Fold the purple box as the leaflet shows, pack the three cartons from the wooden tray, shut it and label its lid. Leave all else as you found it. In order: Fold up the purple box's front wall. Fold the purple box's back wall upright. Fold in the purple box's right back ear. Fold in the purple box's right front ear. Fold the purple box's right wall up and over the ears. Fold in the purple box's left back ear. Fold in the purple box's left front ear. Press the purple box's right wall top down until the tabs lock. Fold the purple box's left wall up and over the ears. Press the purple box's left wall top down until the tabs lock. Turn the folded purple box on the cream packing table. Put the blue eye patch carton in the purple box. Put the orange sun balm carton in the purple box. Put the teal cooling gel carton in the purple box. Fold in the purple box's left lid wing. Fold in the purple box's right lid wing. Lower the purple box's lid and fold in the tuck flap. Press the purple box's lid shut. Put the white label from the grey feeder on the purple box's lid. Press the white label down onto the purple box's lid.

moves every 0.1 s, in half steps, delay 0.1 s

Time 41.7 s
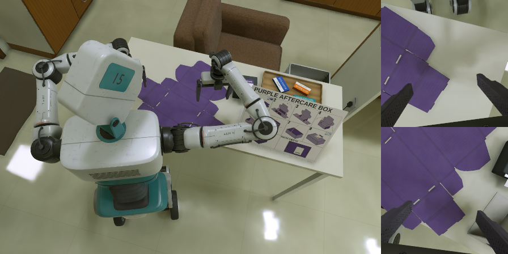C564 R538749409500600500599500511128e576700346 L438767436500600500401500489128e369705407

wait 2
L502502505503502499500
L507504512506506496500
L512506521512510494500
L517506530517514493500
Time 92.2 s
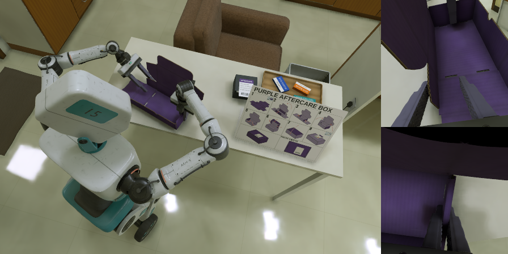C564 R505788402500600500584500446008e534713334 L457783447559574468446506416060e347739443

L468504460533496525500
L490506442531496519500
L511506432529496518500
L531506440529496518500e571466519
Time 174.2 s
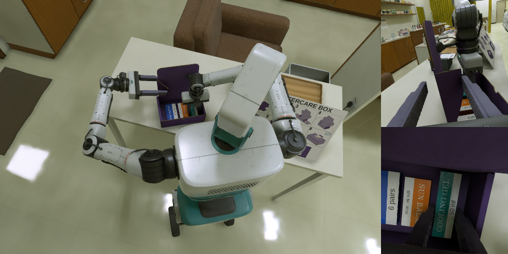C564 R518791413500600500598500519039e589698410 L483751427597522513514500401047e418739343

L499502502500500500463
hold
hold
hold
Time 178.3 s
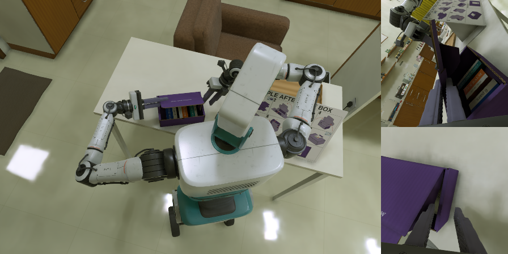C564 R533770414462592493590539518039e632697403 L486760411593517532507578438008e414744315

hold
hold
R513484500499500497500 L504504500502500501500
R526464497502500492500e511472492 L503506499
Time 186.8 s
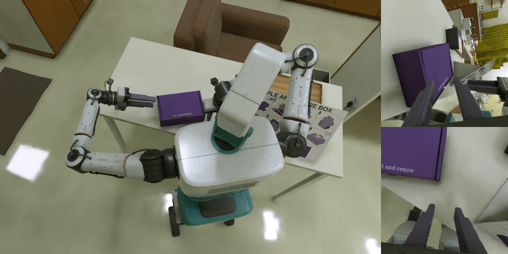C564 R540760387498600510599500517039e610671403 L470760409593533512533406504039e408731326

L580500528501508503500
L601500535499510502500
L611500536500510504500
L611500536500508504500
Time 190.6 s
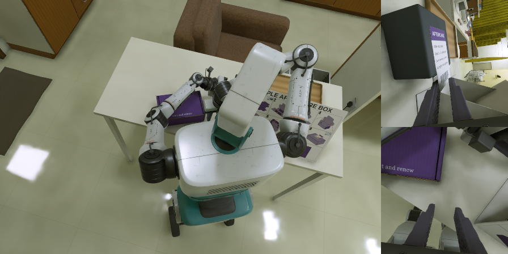C564 R540760387498600510599500517039e610671403 L583773429594532490532405497001e475746376

hold
hold
L500498500
L500494500
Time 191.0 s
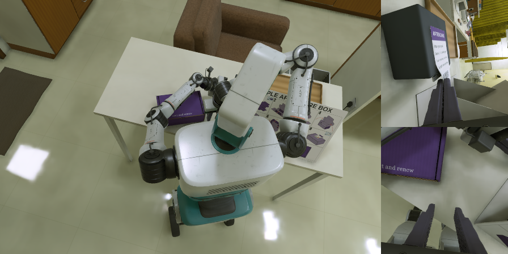C564 R540760387498600510599500517039e610671403 L584772429594532490531405497000e475746376

L501486503
L500474504
L501462507
L502454510
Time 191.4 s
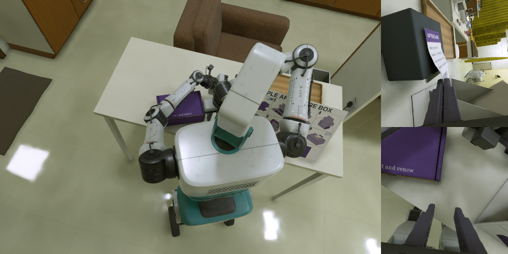C564 R540760388498600510599500517039e610671403 L584767430594532490531405496000e474744378

L501452512
L502456510
L501468507
L501484503
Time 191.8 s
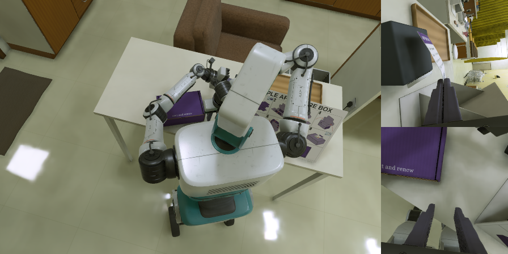C564 R540760387498600510599500517039e610671403 L584758432594532490531405496000e474739380

hold
L500500500
hold
L496500498
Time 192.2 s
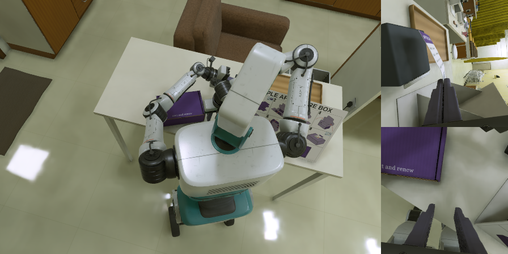C564 R540760387498600510599500517039e610671403 L584757432594532490531405496000e474739380

L475498492499496497500
L448498484499494497500
L417496473500490496500
L395492465500488496500
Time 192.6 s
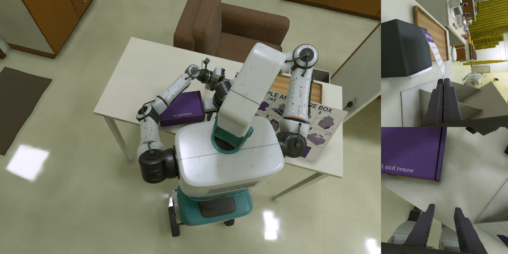C564 R540760388498600510599500517039e610671403 L573756429595530494530405498000e460743376

L384492460500488496500
L384492460500490496500
L386492460501490494500
L386492460501488494500
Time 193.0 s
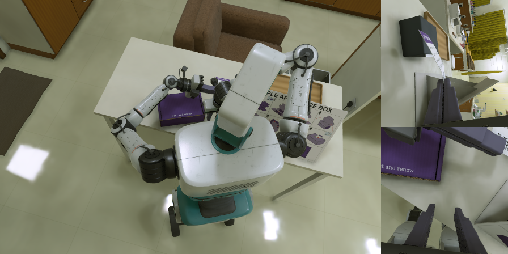C564 R540760387498600510599500517039e610671403 L547755420596527504527404500000e435746359

L386492460498488495500
R498500504 L386492460498490495500
R495500524 L385494462500490496500
R491500547 L387494463501488494500
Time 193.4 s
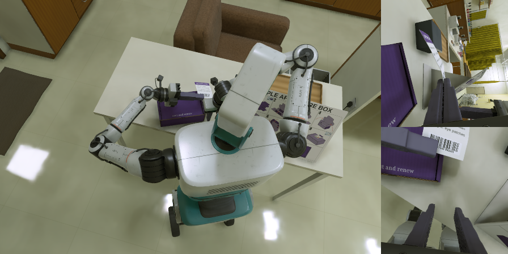C564 R539760390498600510599500517039e610672403 L522753411596524514523403503000e418743338

R483498572 L403504466501490494500
R477498593e495514506 L425518471501494494500
R477498602e488514507 L459538480502496492500
R475496601e482516509 L486556487501498494500
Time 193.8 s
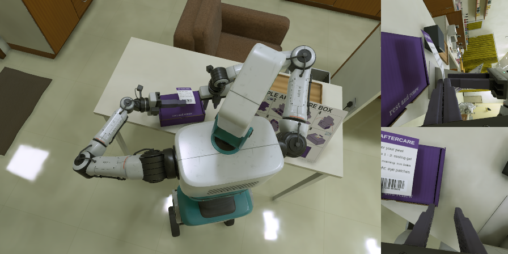C564 R535760409498600509599500517039e609675405 L505757404596519520519402504000e411740321

R467498595e468518511 L498556490
R457502584e455518511 L500550491
R436506560e430518511 L502538492
R418512536e415516506 L503524495
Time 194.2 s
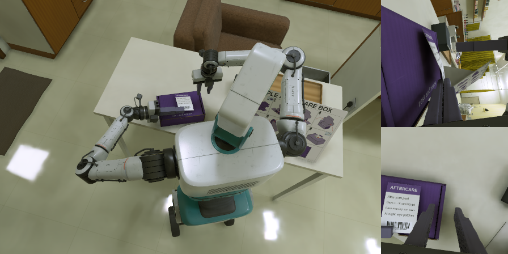C564 R525760427498600509599500517039e599680407 L506768402596518520517402504000e414744319

R415520515 L499512497
R424526501
R443524495 L500500500
R461518494
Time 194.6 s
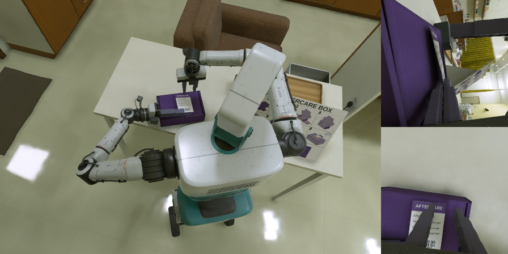C564 R509765428499600509599500517039e582684407 L505769402596518520517402504000e414745319

R479508497
hold
hold
R500500500
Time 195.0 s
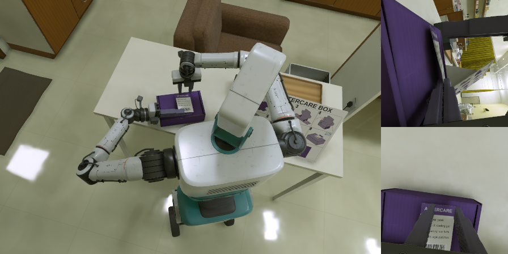C564 R506766428498600510599500517039e580685407 L505769402596518520517402504000e414745319

R497502501
R493510501
R487520500
R487526498
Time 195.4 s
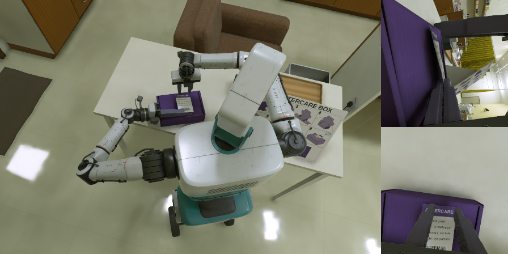C564 R505769428498600510599500517039e578687406 L505769402596518520518402504000e414745319

R493526501
R497522501
R498514499
R500508500
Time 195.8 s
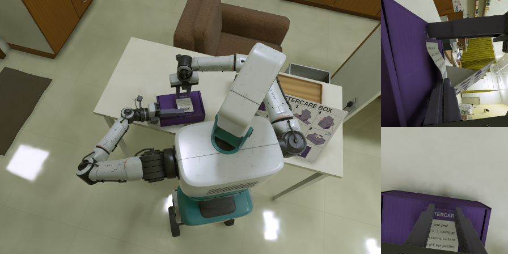C564 R504773428498600510599500517039e577689407 L505769402596518521518402504000e414745319

hold
hold
L503500499501502498510
L503500499501502498508
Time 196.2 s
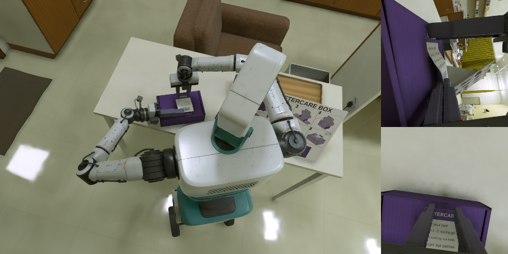C564 R504773428498600510599500517039e577689407 L505769402596518521517402504000e414745319

hold
L500500500
hold
hold
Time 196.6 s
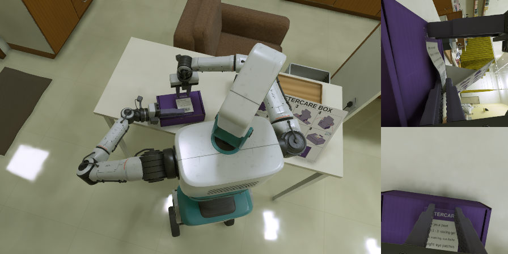C564 R504773428498600510599500517039e577689407 L505769401596517520517401503007e414745319

hold
hold
hold
L489500499
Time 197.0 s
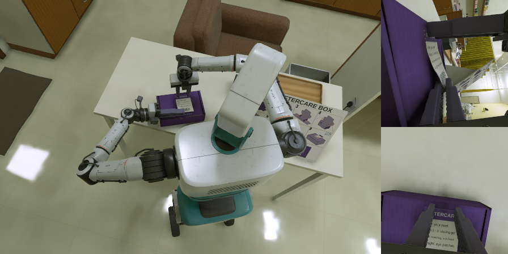C564 R504773428498600510599500517039e577689407 L505769401596517520517401503007e414745319

L478500496
L463500493
R500504500 L457496493499500502500
R500488500 L460480492498500504500
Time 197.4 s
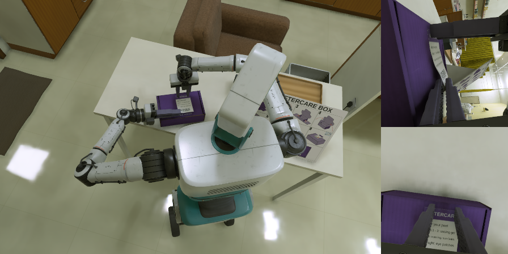C564 R504773428498600510599500517039e577689407 L498769400596518520518402504007e412742316

R500470496 L468462493499500506500
R505474471 L481456493498500508500
R509494449 L490456497498500508500
R508524466 L498474499
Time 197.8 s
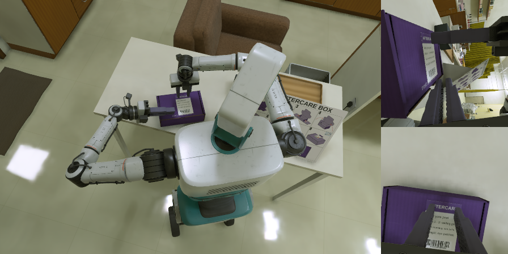C564 R505769422498599510599500517039e579685406 L493760399595524520523403505007e408733314

R501542494 L500492500499500502500
R499534502
R499512502
R500490500
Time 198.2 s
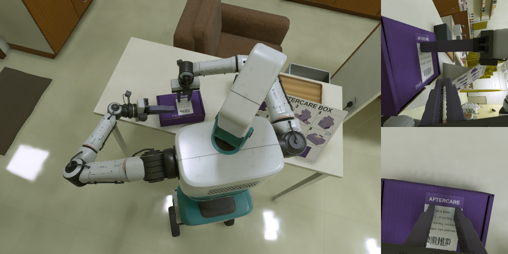C564 R505773421498599510599500517039e579687407 L493759398595525520524403505007e407732314

R500470496
R503468470
R509490449e511476496
R506524465
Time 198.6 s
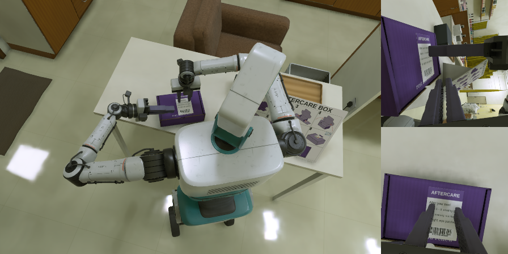C564 R506769415498599510599500517039e580683406 L493759399595524520524403505007e407733314

R501546494
R498536504
R498510504
R500488504
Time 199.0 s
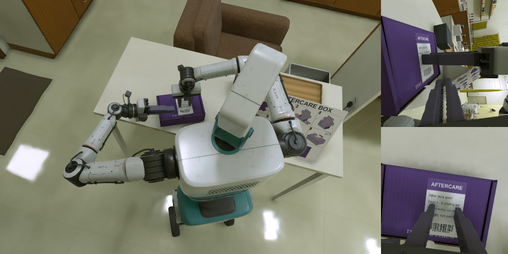C564 R506773414498600510599500517039e580685407 L494759398595525520524403505007e407732314

R501466498
R503468470
R507490448
R506526465
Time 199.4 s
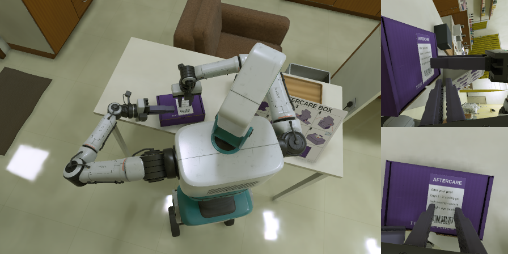C564 R507769408498599510599500517039e581682406 L493759399595524520524403505007e407733314

R503546495
R501536503
R499514502
L499502502
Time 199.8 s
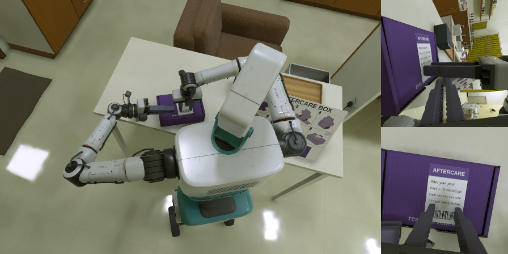C564 R507773407498599510599500517039e580684406 L493759398595525520524403505007e407732314

hold
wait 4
L498500504
hold
hold
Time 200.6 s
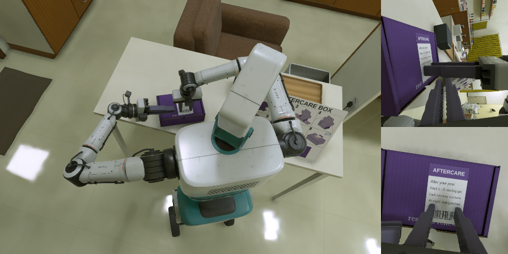C564 R507773407498600510599500517039e580684406 L493759399595524520524403505007e407733314

hold
R499494502500500500531 L483492498500500500540
R504470502 L464482496500500500540
R519444498 L446474492500500500540
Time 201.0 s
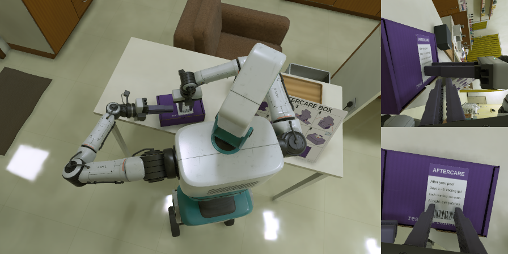C564 R508771407499600509599500517039e581683406 L489757399595525520524403505007e406730313

R542434491501500503500e551454496 L435466488500500500540
R563442488500500504500e576454495 L428462488500502500540
R579454487498500504500 L428464488500502500525
R589458485498500504500 L443472490
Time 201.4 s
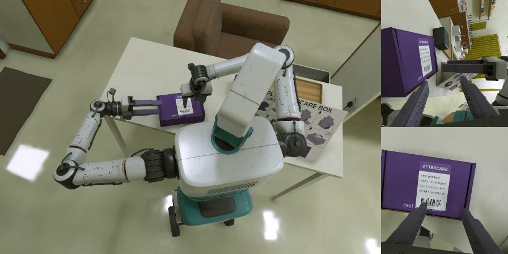C564 R521758405496599510599503517070e597674405 L474749396595525520524403505070e404721308

R587460485498500504500 L461480494
R570468487 L481490498
R549478490498498499500 L494496499
R524488496
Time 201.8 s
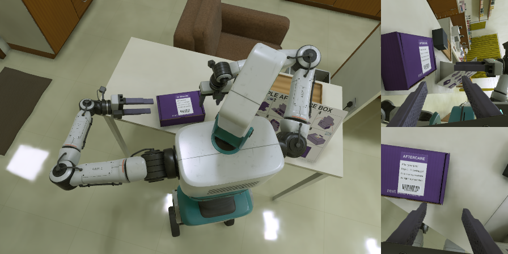C564 R536751402493599509598505518070e615672402 L468746395595525520524403505070e403718307

R507498499
hold
hold
hold
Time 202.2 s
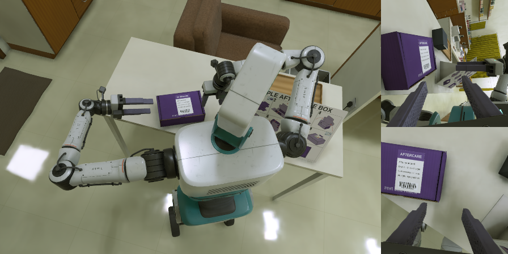C564 R537750402494599509598505518070e616672402 L468746395595525520524403505070e403718307

hold
hold
L501502498
hold
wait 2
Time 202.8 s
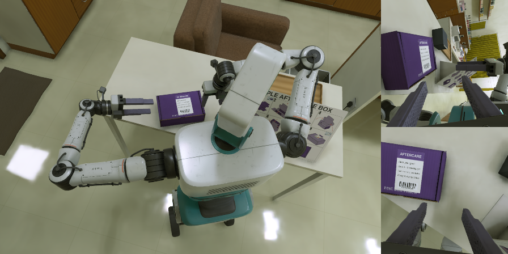C564 R537750402494599509598505518070e616672402 L469747395595525520524403505070e403718307

hold
hold
hold
hold
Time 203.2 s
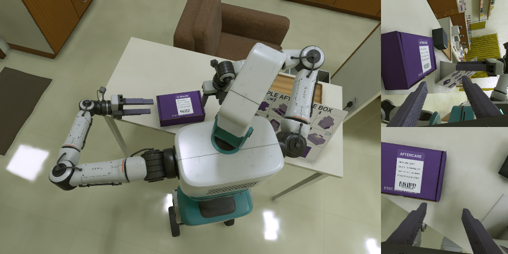C564 R537750402494599509598505518070e616672402 L469747394595525520524403505070e403718307

hold
hold
hold
hold
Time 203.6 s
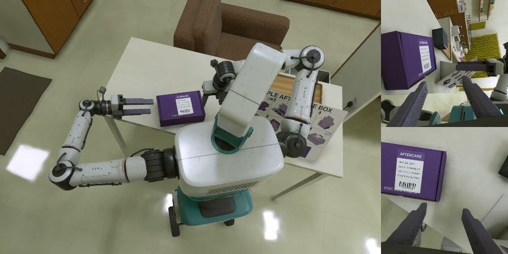C564 R537750402494599509598505518070e616672402 L469747394595525520524403505070e403718307

done
